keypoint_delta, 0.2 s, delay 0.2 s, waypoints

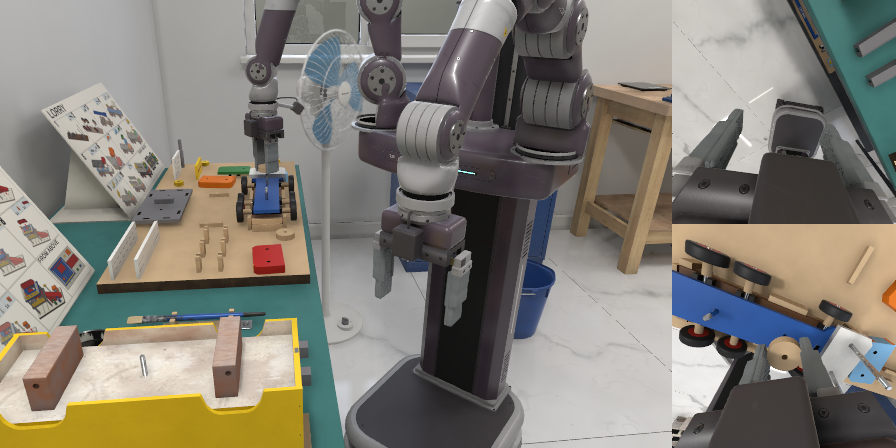R -166 363 1194, 0 100 0, -64 0 77, 38. L 110 359 582, 0 100 0, -79 0 62, 94. Base. Camera 483, 0 40 92, 100 -1 0

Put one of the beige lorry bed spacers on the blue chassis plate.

R500500500494499507504499494 L500500500500500500500501500 B500500500
